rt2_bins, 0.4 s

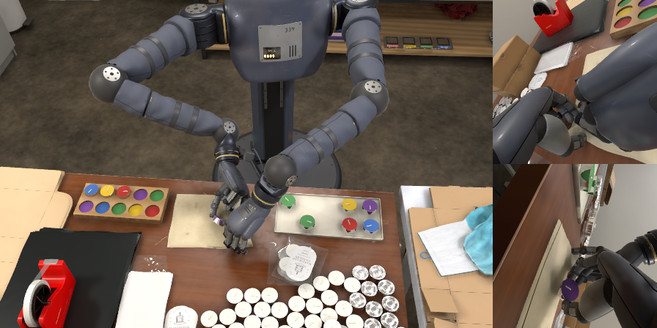R 565 -213 33, 63 -58 -52, 68 73 0, 31, tips 15 22 124, 24 68 126, 6 68 125, -10 43 58, -22 41 52. L 618 -167 16, 0 0 -100, -47 89 0, 25, tips 15 -27 124, 21 -67 125, 4 -67 125, -13 -65 121, -28 -67 109. Base. Camera 1263 -165 1032, -66 2 -76, 10 99 -5

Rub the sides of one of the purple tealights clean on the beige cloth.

0 128 128 125 128 128 128 212 127 126 128 128 129 129 128 128 128 128 127 129 128 128 129 128 128 128 128 128 128 211 128 127 128 128 129 128 128 129 128 128 129 128 128 129 128 128 128 128
